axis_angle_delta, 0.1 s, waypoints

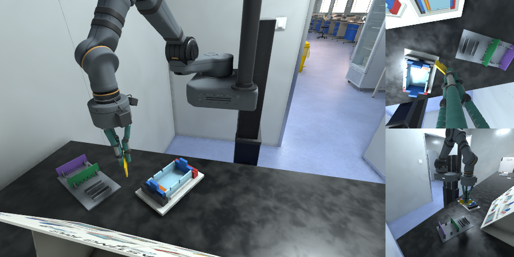R 278 456 125, 1 0 -100, 83 55 1, 9. Base. Camera -61 855 505, 24 -83 -51, -97 -25 -4

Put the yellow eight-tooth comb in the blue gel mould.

position: -5.6 0.1 -0.1; rotation: -0.01 0.05 1.00 15.0; gripper: 0.0
base: -0.1 0.0 0.0
